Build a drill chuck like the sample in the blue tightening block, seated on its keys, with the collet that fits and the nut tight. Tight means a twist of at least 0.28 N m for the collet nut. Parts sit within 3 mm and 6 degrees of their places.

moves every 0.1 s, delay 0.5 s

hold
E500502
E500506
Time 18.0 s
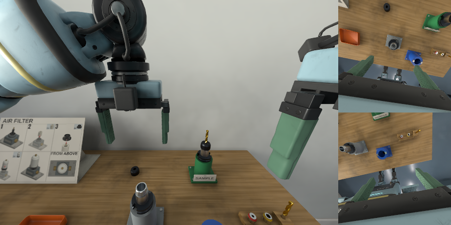C520 R548528276499600500600501500110e613511266 L481537304499600501600501501110e415515284 E500520

E500507
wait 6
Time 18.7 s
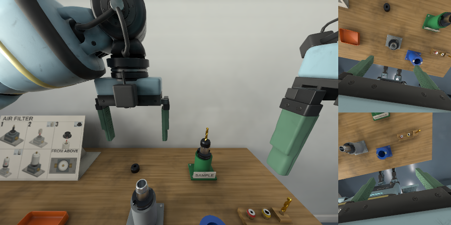C521 R548527276499600500600501500110e613511266 L481536304499600501600501501110e415515284 E500521

hold
R488508505500501500460 L486503497e483496492
R475516511500501499460 L470507494e466492483
R464522516500502499460 L456509492499500499500e456496478
R459525519500502500462 L450511491499500499500e453507479
R458527520500502500500 L449511490e454515480
R458527519500502501500 L450511490e457516478
R458527519500502501500 L449511490
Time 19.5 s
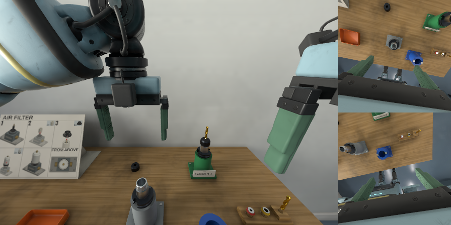C521 R544530278500600500600500500101e609510269 L477537303499600501600501501110e407513281 E500522

R457527520501502501500 L449511489
R457527520501502501500 L449511489
R457527519500503500500e462507515 L449511490
R458527519500503500500e461507513 L449511490e469519466
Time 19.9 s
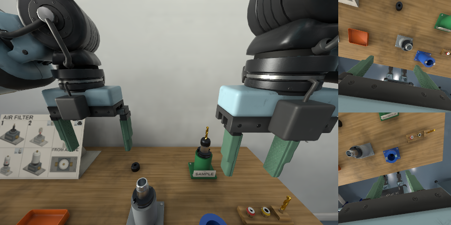C522 R527540286501600500600499497056e596511279 L456542299500600500600500501110e388518271 E500522

R458527520e461510512 L450511490e472515462
R457527520501502501500e460512510 L458509492e478511466
R459526519501502501500 L468507494e485508473
R465522516500502501500 L483504497
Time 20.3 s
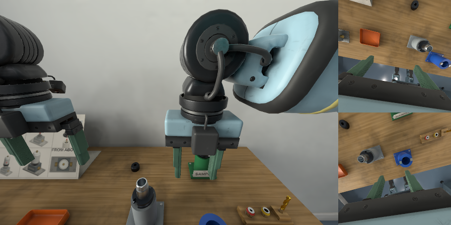C521 R508552295500600500600500493056e580514287 L434547294501600500600499501110e371528259 E500522

R473517513 L495501499
R486509508501501500500
R496502503
R500500500
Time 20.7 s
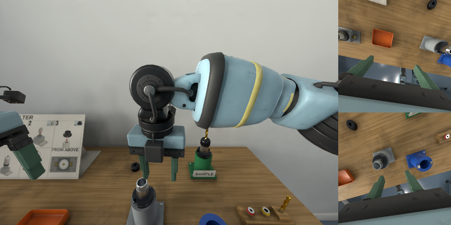C521 R490564303501600500599499490056e562519291 L414551290501600500600499501110e362533244 E500522

hold
hold
R500509501
R500518502
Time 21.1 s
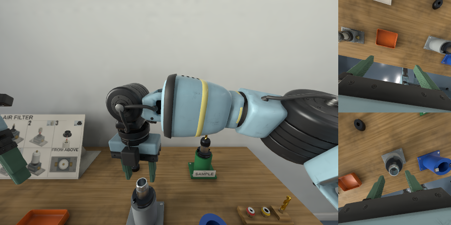C522 R480570307501600500599499488056e554522292 L411552289500600500600500501110e361533243 E500522

R500525501
R500527500
R500525500
R500520500
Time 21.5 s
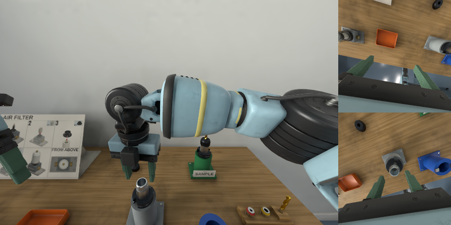C522 R480570308500600500599500488056e555523292 L411552289500600500600500501110e361533243 E500522

R500512500500500501500
R500506500
hold
hold
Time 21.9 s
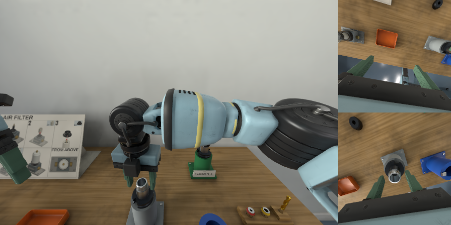C522 R480582308501600500599499488056e555529294 L411552289500600500600500501110e361533243 E500522

R500500500500500500460
R500500500500500500460
R500500500500500500460
R500500500500500500464
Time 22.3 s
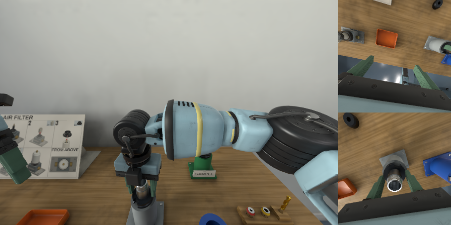C521 R480586308500600500599500488056e555531295 L411552289500600500600500501110e361533243 E500522

hold
hold
R500483500
R500466500500502500500e499481494
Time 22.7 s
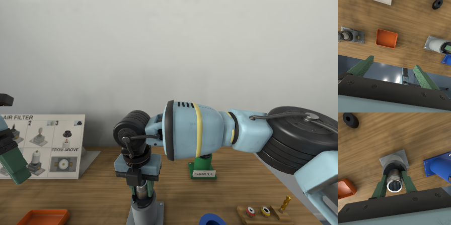C521 R480586308500600500599500488036e555531295 L411552289500600500600500501110e361533243 E500522

R499450501500510500500e498472490
R502443499500518500500e498469488
R513449494501522500500e511472489
R526461489501522500500e526476490
R540479484500522500500e541484492
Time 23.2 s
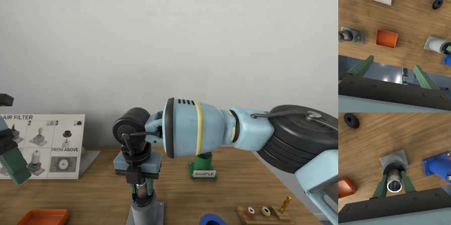C522 R480580308500600500599500487036e555527294 L411552289500600500600500501110e361533243 E500522

R549492481500522500500e551489491
R552499479500522500500e554491488
R552499478500522500500e553493485
R552499477500523500500e552495481
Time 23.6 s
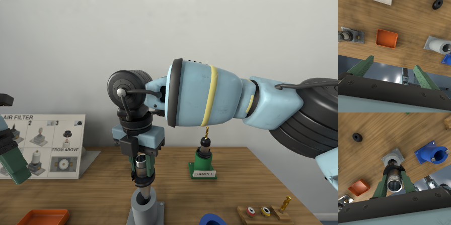C522 R486560306500600500591500458036e560516289 L411552289500600500600500501110e362533243 E500522

R550499478499522500500e550497478
R543499482499518500500e542499479
R533499486500514499500e532500482
R518499492500508499500e517500490
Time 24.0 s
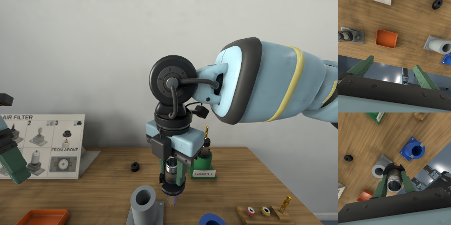C522 R508559297500600501572501430036e583512285 L411552289500600500600500501110e361533243 E500522

Re506500497
hold
R500498500
hold
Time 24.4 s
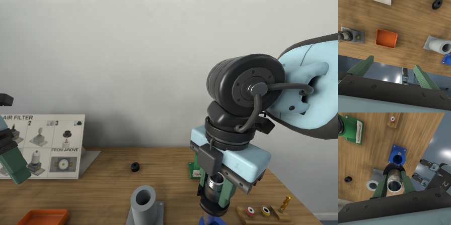C521 R526559289499600500549500413036e601511276 L411552289500600500600500501110e361533243 E500522

hold
hold
hold
R499513499
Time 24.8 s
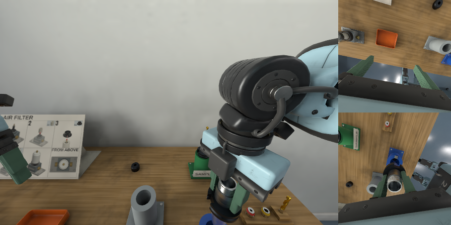C522 R528560288500600500547500412036e603512276 L411552289500600500600500501110e361533243 E500522

R499529499
R500541498e502517509
R500543498e503516508
R500536498e501513507
R500525499e500511506
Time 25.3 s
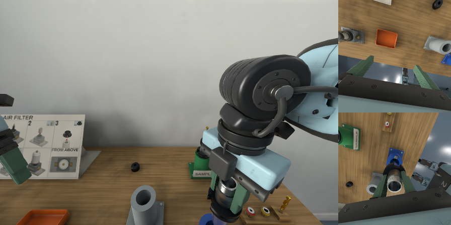C522 R528560288500600500548500412036e603513276 L411552289500600500600500501110e361533243 E500522

R500516499e500508504
R500510500e501504502
R500504499e499501501
hold
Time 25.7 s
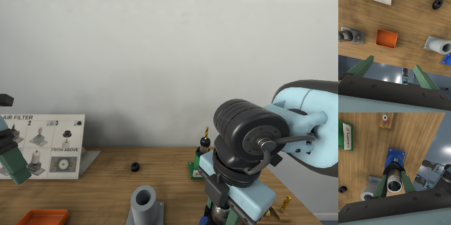C522 R527579288500600500547500412036e603520280 L411552289500600500600500501110e361533243 E500522

hold
R500500498500500500516
hold
hold
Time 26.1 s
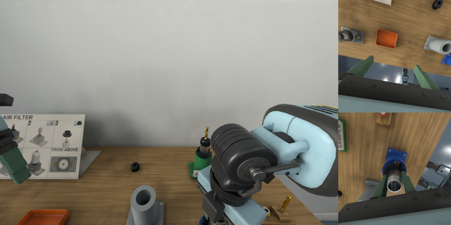C522 R528586288500600500547500412036e603523281 L411552289500600500600500501110e361533243 E500522

hold
hold
hold
hold
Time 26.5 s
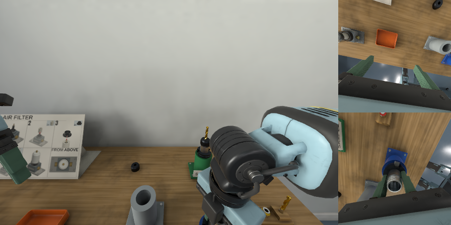C522 R527587288500600501547501412050e603523281 L411552289500600500600500501110e361533243 E500522

R500486501
R501471501500500500486
R506462503
R514463506e512487485
R527484511e522500484
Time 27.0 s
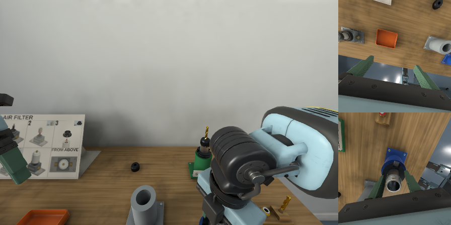C521 R528586288500600500547500412052e603523282 L411552289500600500600500501110e361533243 E500522

R538509515499501500500e530515484
R542524516
R541527516
R539528515501501500500
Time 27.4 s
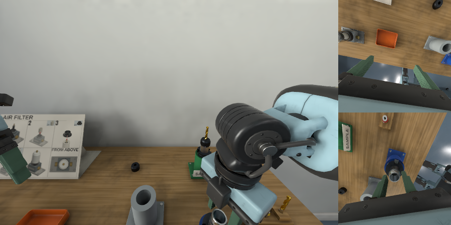C521 R531572289500600501547501412038e606517277 L411552289500600500600500501110e361533243 E500522

R539529515
R539529515e521518481
R539529516
R539528516500501499500
